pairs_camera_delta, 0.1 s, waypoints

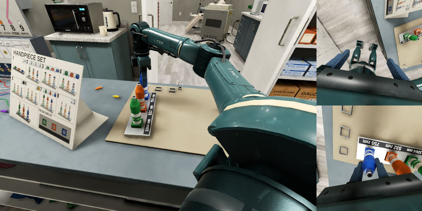R -69 -118 683, 0 79 62, 33 59 -74, 35. L -241 -38 134, 0 79 62, 68 -45 58, 110. Base. Head -47 38. Camera 453, 0 -79 -62

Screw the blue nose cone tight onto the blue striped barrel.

R: position x=+0 y=+0 z=+1 rotation rx=-0.5 ry=+31.2 rz=+24.5 grip=-10 | L: position x=+0 y=+0 z=+0 | base forward=+0 left=+0 turn_left=+0.0 | head pan=+0.3 tilt=-0.1
